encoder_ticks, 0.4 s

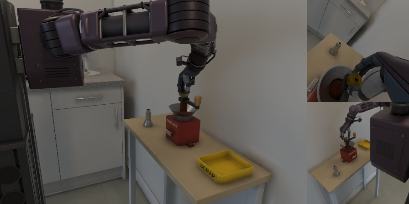R joints 102 48 -112 101 120 -46 -42, 478 -98 192, 0 0 -100, 16 99 0, 24, tips 13 20 104, 21 57 105, 5 56 105, -9 36 47, -18 35 42. Torso joints 702. Base. Camera 42 -771 386, 40 87 -28, 91 -41 1
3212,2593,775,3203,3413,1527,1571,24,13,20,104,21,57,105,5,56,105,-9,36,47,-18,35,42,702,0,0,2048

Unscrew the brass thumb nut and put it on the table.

3140,2459,856,2962,3576,1168,1020,8,15,45,96,18,45,102,5,45,101,-9,36,46,-18,35,42,702,0,0,2048
